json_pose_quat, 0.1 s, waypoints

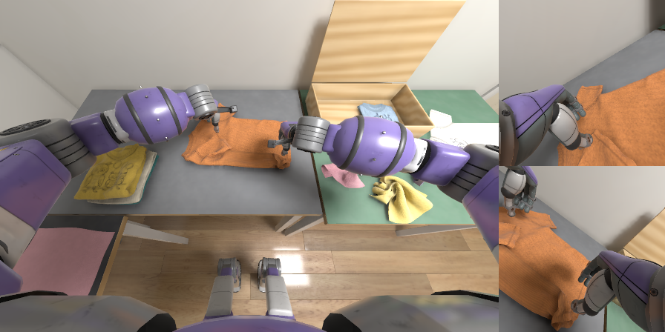R 462 -119 87, 0 0 -100, 100 0 0, 36, tips 15 21 124, 21 73 126, 4 73 125, -13 73 122. L 567 126 82, 0 0 -100, -98 -17 0, 36, tips 15 -21 124, 21 -72 126, 4 -73 126, -13 -73 122. Base. Head 0 62. Camera 125 0 571, 47 0 -88, 0 -100 0
{"right": {"position": [0.462, -0.119, 0.087], "rotation": [0.000, 0.708, 0.706, 0.002], "gripper": 0.036, "thumb": [0.015, 0.021, 0.124], "index": [0.021, 0.073, 0.126], "middle": [0.004, 0.073, 0.125], "ring": [-0.013, 0.073, 0.122]}, "left": {"position": [0.567, 0.126, 0.082], "rotation": [0.000, -0.766, 0.643, 0.002], "gripper": 0.036, "thumb": [0.015, -0.021, 0.124], "index": [0.021, -0.072, 0.126], "middle": [0.004, -0.073, 0.126], "ring": [-0.013, -0.073, 0.122]}, "base": [0.000, 0.000, 0.000], "head": [-0.001, 1.083]}

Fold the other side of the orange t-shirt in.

{"right": {"position": [0.442, -0.109, 0.087], "gripper": 0.037, "thumb": [0.015, 0.020, 0.124], "middle": [0.004, 0.072, 0.125]}, "left": {"rotation": [-0.001, -0.770, 0.638, 0.000], "gripper": 0.037, "index": [0.021, -0.073, 0.125]}, "base": [0.000, -0.001, 0.000], "head": [-0.004, 1.079]}
